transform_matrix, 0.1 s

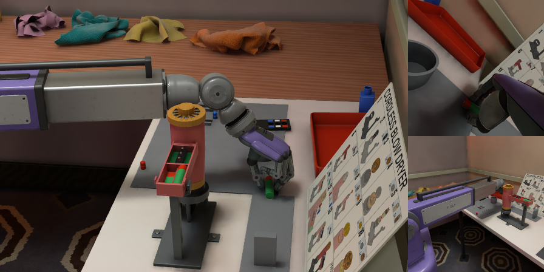R 790 286 16, 2 -12 -99, 99 17 0, 20, tips 15 28 122, 24 63 123, 6 61 123, -9 32 78, -19 32 70. Base. Camera 1076 -865 795, -31 82 -49, 94 33 -4
matrix: -0.168 0.986 0.022 0.790 0.978 0.169 -0.119 0.286 -0.121 0.002 -0.993 0.016; gripper: 0.020; thumb: 0.015 0.028 0.122; index: 0.024 0.063 0.123; middle: 0.006 0.061 0.123; ring: -0.009 0.032 0.078; little: -0.019 0.032 0.070
base: 0.000 0.000 0.000

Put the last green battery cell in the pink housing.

matrix: -0.168 0.986 0.023 0.791 0.978 0.169 -0.119 0.286 -0.121 0.003 -0.993 0.015; gripper: 0.018; index: 0.024 0.059 0.123; middle: 0.006 0.061 0.122; little: -0.018 0.033 0.070
